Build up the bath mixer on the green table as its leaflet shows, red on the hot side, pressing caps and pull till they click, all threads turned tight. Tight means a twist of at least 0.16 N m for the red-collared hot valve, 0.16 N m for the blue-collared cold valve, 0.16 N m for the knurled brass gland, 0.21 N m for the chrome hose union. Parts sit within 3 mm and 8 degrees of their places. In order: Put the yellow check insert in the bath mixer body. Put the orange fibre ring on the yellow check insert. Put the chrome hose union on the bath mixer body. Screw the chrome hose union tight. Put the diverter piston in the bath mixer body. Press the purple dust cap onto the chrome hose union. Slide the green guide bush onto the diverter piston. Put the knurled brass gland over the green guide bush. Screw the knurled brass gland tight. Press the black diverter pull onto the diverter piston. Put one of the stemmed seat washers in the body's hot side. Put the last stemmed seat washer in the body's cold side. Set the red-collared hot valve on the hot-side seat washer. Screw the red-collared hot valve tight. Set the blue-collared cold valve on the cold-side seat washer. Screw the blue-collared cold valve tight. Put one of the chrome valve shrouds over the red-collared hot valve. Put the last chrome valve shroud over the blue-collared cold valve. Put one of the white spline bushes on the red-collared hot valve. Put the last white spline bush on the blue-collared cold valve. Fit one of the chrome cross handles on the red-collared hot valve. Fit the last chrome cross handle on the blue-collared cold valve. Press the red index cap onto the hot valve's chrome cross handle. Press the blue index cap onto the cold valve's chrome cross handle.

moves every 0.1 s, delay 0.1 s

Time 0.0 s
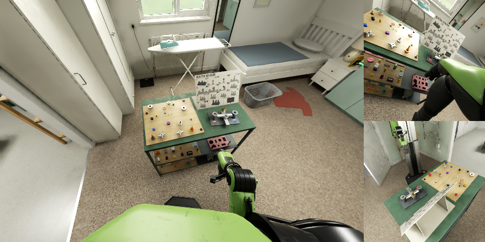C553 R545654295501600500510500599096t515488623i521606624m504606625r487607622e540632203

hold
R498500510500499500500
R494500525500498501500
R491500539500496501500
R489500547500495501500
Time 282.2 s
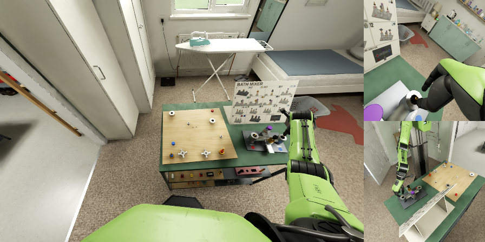C553 R657655341500600500598500521009t515530624i515564625m506544574r490541566e596603270

R481464496501507500500i500511500
R464476492501506500500
R453491490501503500500
R448502490502499501500
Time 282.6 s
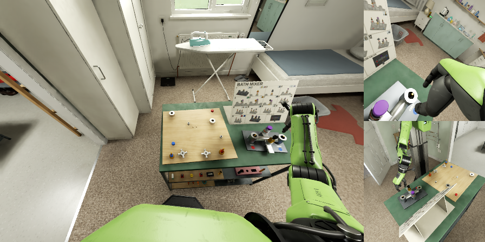C553 R645642338500600502599499512026t515519624i515575625m506544574r490541566e596607264

R446509490501494501500
R446511490501490501500
R446511490501487501500
R446511490502485501500
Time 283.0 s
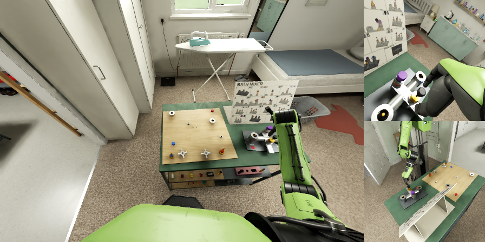C553 R626645334500600504598499521026t515518624i515575625m506544574r490541566e593614256

R447510491502483501500
R448510491501481501500
R450510492501481502500
R452510492501481502500
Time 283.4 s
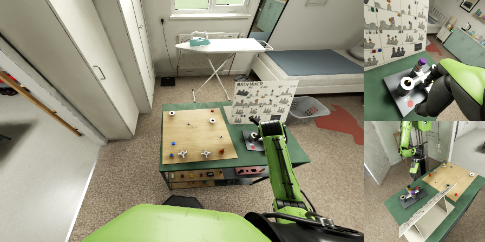C553 R606649330498600506589499545026t515518624i515575625m506544574r490541566e586622246

R454509492501481501500
R454508492501481501500
R453508492501481502500
R453509492501482502500
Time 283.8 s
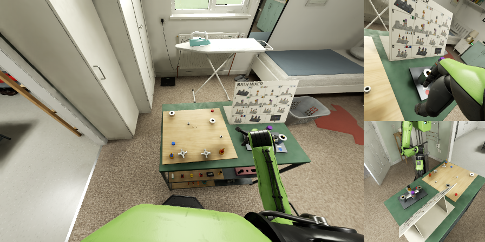C553 R587652327495600506574500567026t515518624i515575625m506544574r490541566e578628238

R452509491501482502500
R453509491501482502500
R457508492501484502500
R464506494501487501500
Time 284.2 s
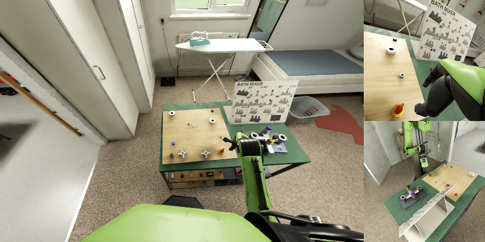C553 R568655324491599506555500584026t515518624i515575625m506544574r490541566e565633231

R478503496501492501500
R490502498
hold
hold
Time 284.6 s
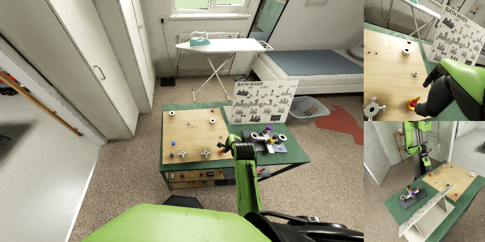C553 R561657322489599506546500589026t515518624i515575625m506544574r490541566e557635228

R500512501500499500500
R499524501500498500500
R499532500
R500532500500498500500
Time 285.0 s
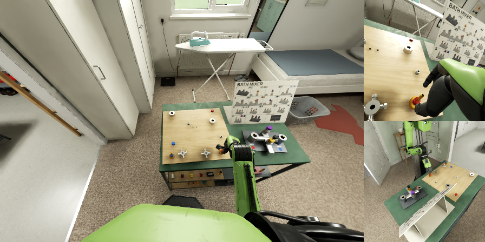C553 R560663322489599506545500589026t515518624i515575625m506544574r490541566e556635227

R501530500
R500525500500498500500
R500515499
R500506499
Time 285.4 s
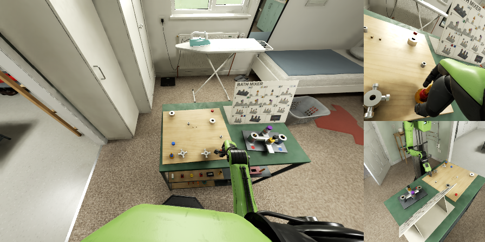C553 R560675322489599505543500590026t515518624i515575625m506544574r490541566e554635224

hold
hold
Rt500505500i499496500
Rt500506500i499495500
Ri500495500
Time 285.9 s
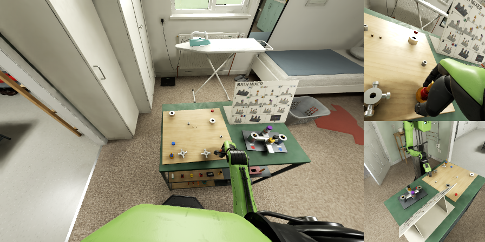C553 R560675322489599505543500590023t515520624i515574625m506544574r490541566e554635224

Rt500504500i500494500
Rt500504500i500494500
Rt500504500i500494500
Rt500504500i500499500
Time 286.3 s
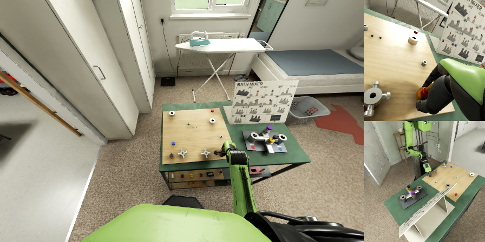C553 R560675322489599505543500590015t515526624i515568626m506544574r490541566e554635224

Rt500501500i500496499
Rt501505499i501492498m500500499r500500499
Rt501510498i502488497m501500497r500500497
Rt501511497i502488497
Rt501512497i501488497m500500497r500500497
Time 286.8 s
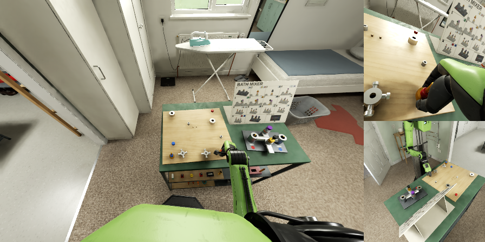C553 R560675322489599505543500590013t515527625i515566625m506544573r490541565e554635224

Ri501488497m500500497r500500497
Rm500500497
Rm500500497r500500497
R500497500
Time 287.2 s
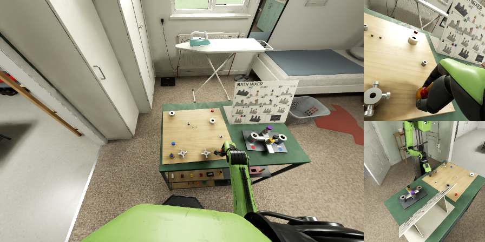C553 R560675322489599505543500590013t515527624i515566625m507544569r490541561e554635224

R501484501500502500500m500500497r500501497
R506471503500504500500
R519467509500509500500
R533471514500514500500m500500497r500501498
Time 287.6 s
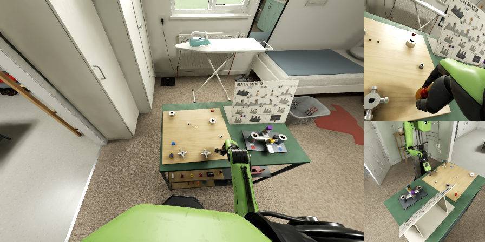C553 R561669323489599505545500589013t515527624i515566625m507544566r490542558e555635225

R542479518500517500500
R546485519500518500500
R547488520500519500500
R548488520500519499500
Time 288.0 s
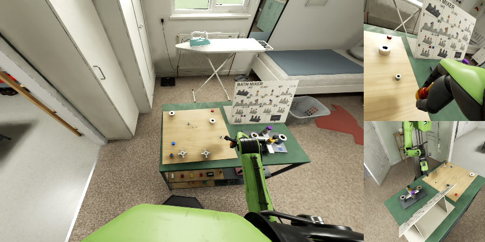C553 R579660330490599508566500575013t515527624i515566625m507544563r490543556e570631237

R549489520500518499500
R550489520500518499500
R549489519500517499500
R548489519500516499500
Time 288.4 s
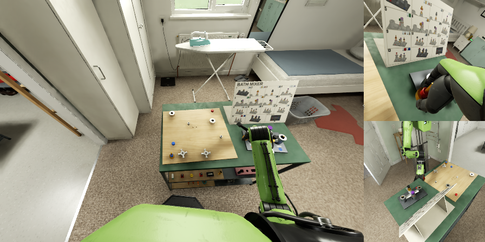C553 R597656338493599510582501558013t515527624i515566625m507544563r490543556e578627246

R540495515500512499500
R530501511500507499500
R516504505500503499500
hold
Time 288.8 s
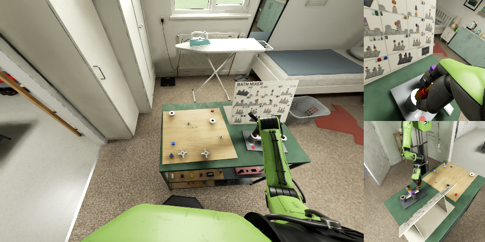C553 R614655345494599510591501542013t515527624i515566625m507544563r490543556e584620256

R501499499
hold
hold
hold
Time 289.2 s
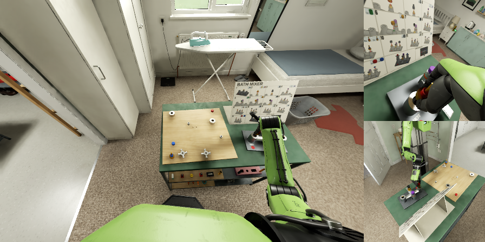C553 R615655345495599511591500542013t515527624i515566625m507544563r490543556e584620256

R499500500
R499502500
R499504500500499500500
R499506500
R500506500500499500500
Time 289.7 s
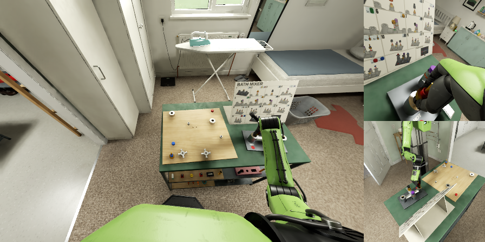C553 R615656345495599511590500543013t515527624i515566625m507544563r490543556e584621256

R500506500
R500505500500499500500
R499506500
R499506500500499500500
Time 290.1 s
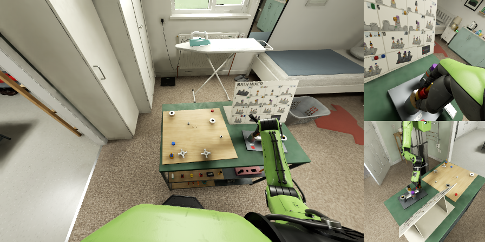C553 R615659345495599511590500544013t515527624i515566625m507544563r490543556e583621255

R499506500
R500505499501499500500
R500506499
R500505500500499500500
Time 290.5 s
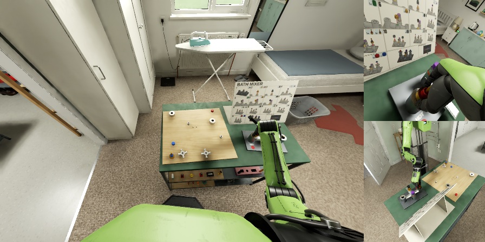C553 R615661345495599511589500545013t515527624i515566626m507544563r490543556e583621255

R499501500
R500500500500500500500
R500500500
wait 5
Rt501513496i502486496m500501500r500501500
hold
hold
Rt501507498i501494498m500499501r500499501
Rt500496500i500504500m500499502r500499502
Rt498495500i502505500m500499503r500499503
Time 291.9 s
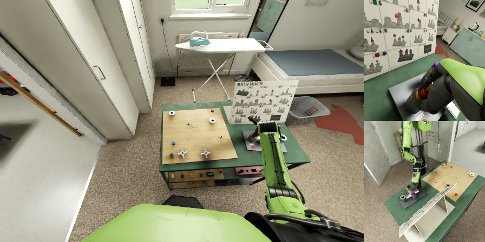C553 R615661345495599511589500545013t515527624i515566625m507545563r490543556e583622254

Rt492497500i507503500m500500503
Rt486502500i513498500r500499502
Rt485507500i515493500m500500502
Rt489509500i510492500m500500502r500500501
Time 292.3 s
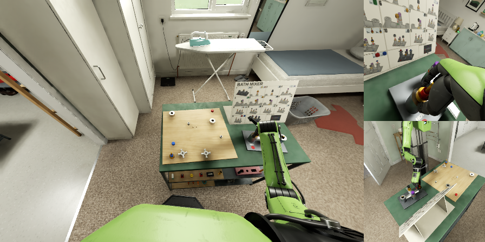C553 R615662345495599511589500545018t507524624i522570625m507544566r490542559e583622254

Rt498510500i502490499r500500501
Rt507513500i495488498
Rt511514499i492486497m500500501r500500501
Rt513509499i494490497r500500501
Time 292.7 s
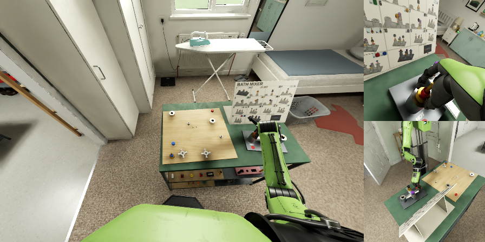C553 R615662345495599511589500545003t498533624i530559625m507544568r490542560e583622254

Ri495491497
Rt513509499i494491496
Rt513510498i493491496
Rt514511497i493491495
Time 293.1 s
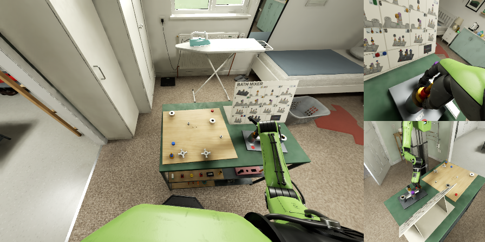C553 R615661345495599511589500545005t501532625i528561626m507544569r490542561e583622254

Rt514512496i493489495m500500501r500500501
Rt513513496i494488496
Rt512514495i495488496
hold
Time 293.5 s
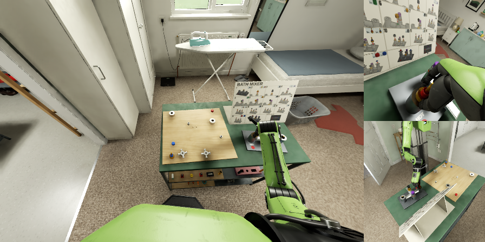C553 R615662345495599511589500546012t509528625i519565625m507544570r490542562e583622254

Rt503500499i498502500
Rt501497499i499505500
Rt500496500i500505500
Rt495498500i504503500
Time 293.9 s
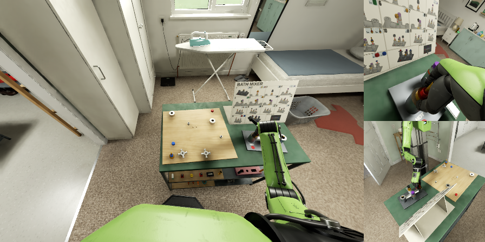C553 R615661345495599511589499546015t515526624i515568625m507544570r490542562e583622254

Rt489501500i511499500
Rt484506500i515494500
Rt486508500i513492500
Rt494509500i505491500
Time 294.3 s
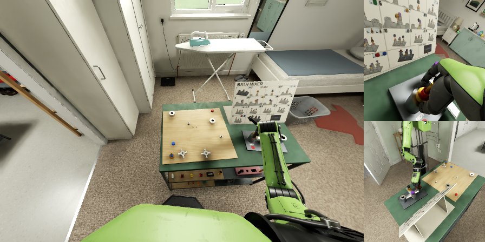C553 R615661345495599511589500545016t504525624i526569626m507544570r490542562e583622254

Rt504512499i497489498
Rt511514499i493486497
R500500500t513510500i494490497
Ri494491497
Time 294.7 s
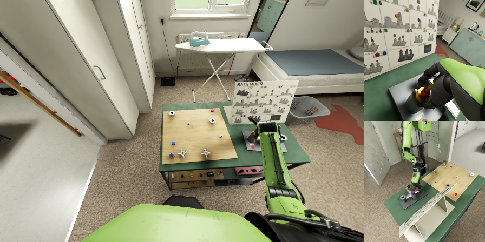C553 R615662345495599511589500545003t499534624i530559625m507544570r490542562e583622254

Rt513509499
Rt513510498i494491496
Rt513510497i493491496
Rt513511496i492490495
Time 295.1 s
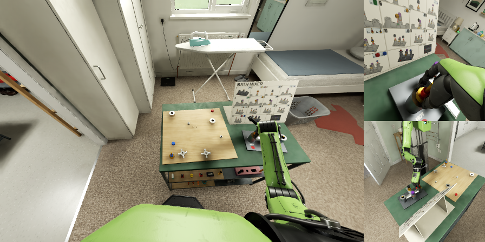C553 R615661345495599511589500545006t503531625i527561626m507544570r490542562e583622254

Rt513513496i493489496
Rt512514496i494488496
Rt510515495
Rt504501499i497501500
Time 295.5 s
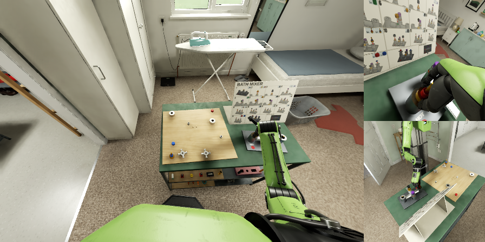C553 R615662345495599511589500546013t512527625i517565626m507544570r490542562e583622254

Rt502498499i499504500
Rt500496499i499505500
Rt497497500i502504500
Rt491500500i508501500
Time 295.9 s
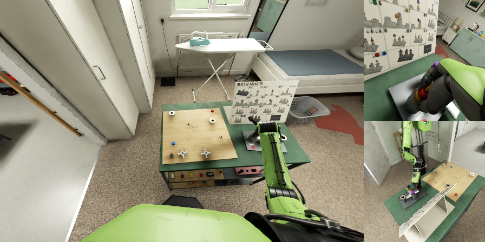C553 R615662345495599511589500545017t515525624i515569626m507544570r490542562e583622254

Rt486504500i514496500
Rt485508500i515492500
Rt491509500i509492500
Rt500511500i500490499
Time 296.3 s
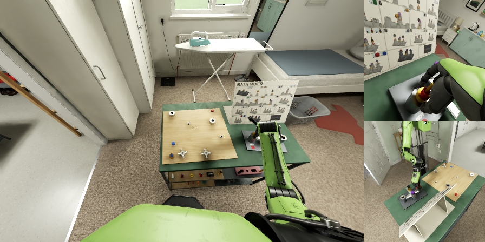C553 R615662345495599511589500545012t499528624i531565626m507544570r490542562e583622254

Rt509514499i494487497
Rt511514498i492486496
R500500500t512509499i494490497
Rt513508499i494491497
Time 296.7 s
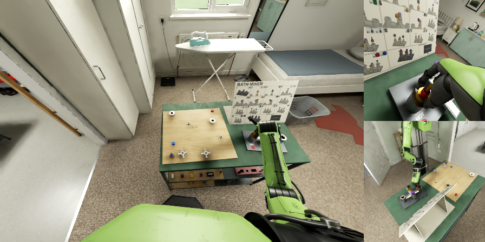C553 R615662345495599511589500545003t500534624i529559626m507544570r490542562e583622254

Ri494491496
Rt513510498i493491496
Rt513511497i492490496
Rt514512496
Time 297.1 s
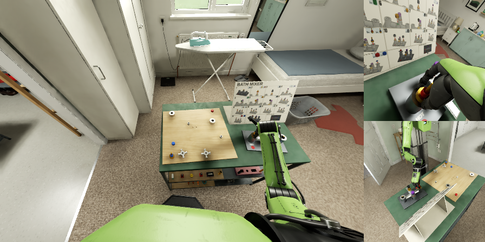C553 R615662345495599511589500546008t504530625i525563626m507544570r490542562e583622254

Ri494488495
Rt511515495i495487495
Rt509516495i497487496
Rt502500499i498502500
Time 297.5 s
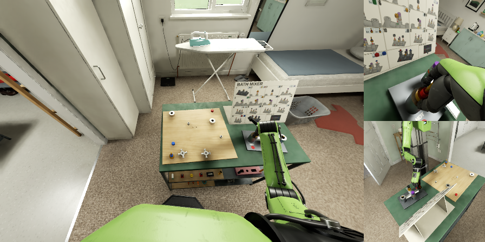C553 R615662345495599511589500546013t513527625i517565625m507544570r490542562e583622254

Rt500497499i500505500
Rt498496499i501505500
Rt494498500i506503500
Rt487502500i512498500
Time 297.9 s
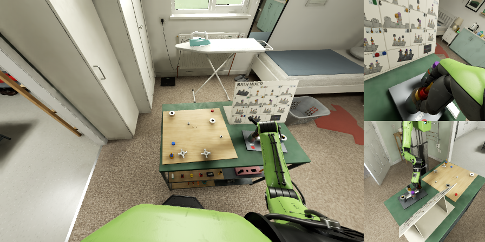C553 R615662345495599511589500545017t515524624i515570625m507544570r490542562e583622254

Rt484507500i515494500
Rt487509500i511492500
Rt497510500i504491499
Rt506512500i496488498
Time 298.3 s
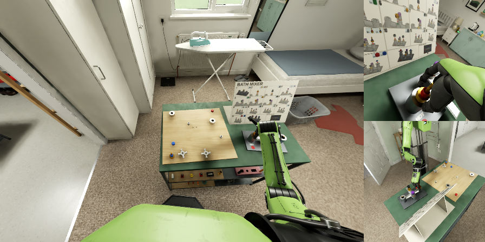C553 R615662345495599511589500545011t498528624i531565626m507544570r490542562e583622254

Rt511514498i492486496
Rt513509499i494490497
Ri494491497
Rt513509499i494491497
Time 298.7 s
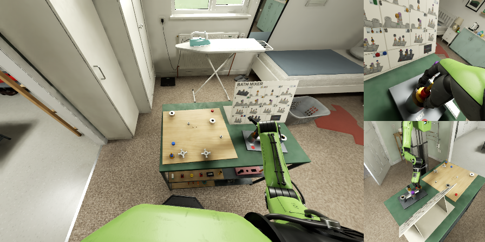C553 R615662345495599511589500545003t500534624i529560625m507544570r490542562e583622254

R500500500t512510498i493491496
Rt513511497i493490496
Rt513512496i493490495
Rt513513496i494489496
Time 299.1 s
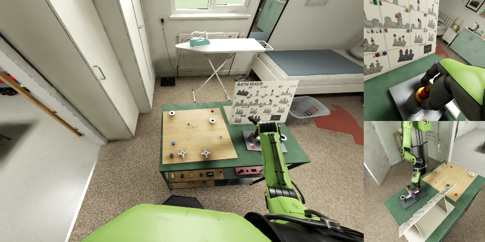C553 R615662345495599511589500546010t505529625i523564626m507544570r490542562e583622254

Rt512514496i495488496
hold
Rt503500499i497501500
Rt501497499i499504500
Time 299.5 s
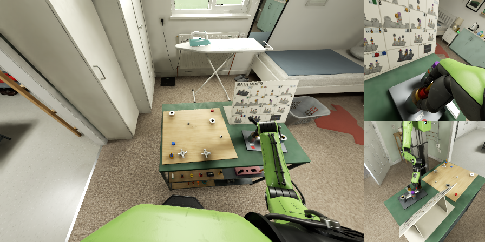C553 R615662344495599511589500546013t514527625i516566625m507544570r490542562e583622254

Rt500496499i499505500
Rt497498500i503503500
Rt490501500i509500500
Rt485505500i515495500
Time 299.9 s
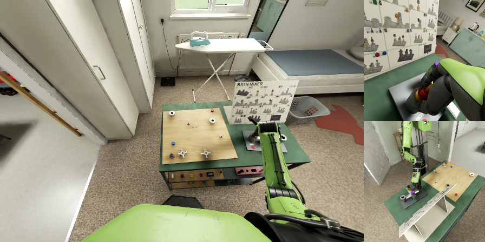C553 R615662345495599511589500545019t514523624i516570625m507544570r490542562e583622254

Rt485508500i514493500
Rt493509500i508492500
Rt503511500i499490499
Rt510514499i493486497
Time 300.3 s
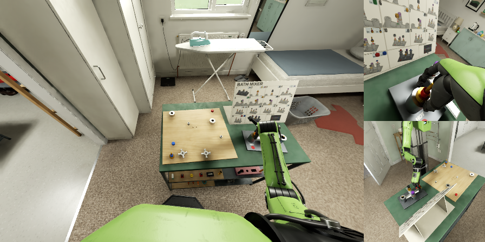C553 R615662345495599511589500545009t497530625i532564626m507544570r490542562e583622254

Rt511513498i492486496
Rt512509499i494490497
Ri494491496
Rt513509498i493491496
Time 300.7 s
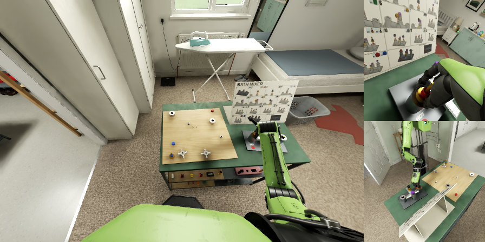C553 R615662345495599511589500545003t500534624i529560626m507544570r490542562e583622254

Rt514510497
Rt514511497i493490496
Rt513512496i493489496
Rt512514496i493488496
